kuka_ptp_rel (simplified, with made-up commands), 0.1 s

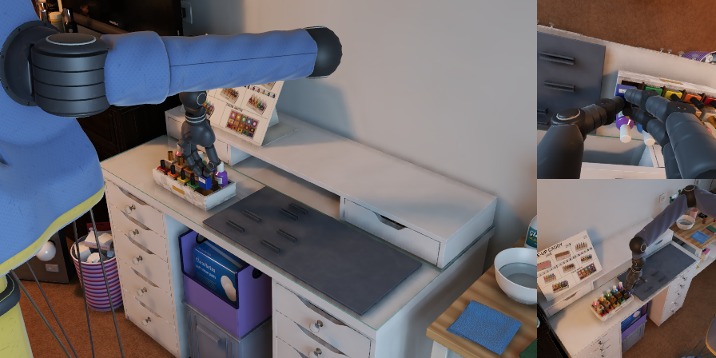R joints 83 25 -106 109 -70 -20 84, 675 -13 149, 14 5 -99, 4 100 6, 2, tips 0 -14 177, 15 7 176, -15 14 179. Torso joints 833. Base. Camera -638 -1132 1136, 71 48 -51, 55 -83 -1

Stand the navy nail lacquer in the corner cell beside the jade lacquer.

PTP_REL {A1 -0.13, A2 -0.14, A3 -0.03, A4 -0.15, A5 0.07, A6 -0.10, A7 -0.03}
GRIP(0.0)
SET_thumb({thumb_x 0.0, thumb_y -1.5, thumb_z 0.6})
SET_middle({middle_x 0.0, middle_y 1.0, middle_z 0.8})
